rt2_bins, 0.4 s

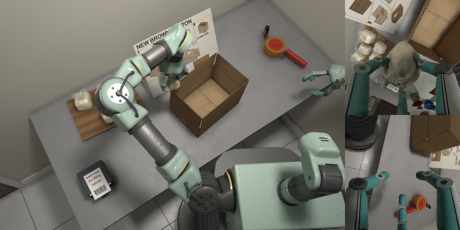R 518 -322 210, 11 63 -77, 92 22 32, 66, tips 0 -41 147, 36 21 147, -35 20 146. L 496 299 338, 2 14 -99, 6 -99 -13, 53, tips 0 35 147, 32 -20 146, -27 -15 146. Base. Camera -61 309 1252, 40 -2 -92, -4 -100 0

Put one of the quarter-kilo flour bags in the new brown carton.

0 128 128 128 128 128 128 135 128 128 128 128 128 128 128 128 128 132 96 128 127 140 41 185 128 128 128 128 128 128 128 128 128 128 128 128
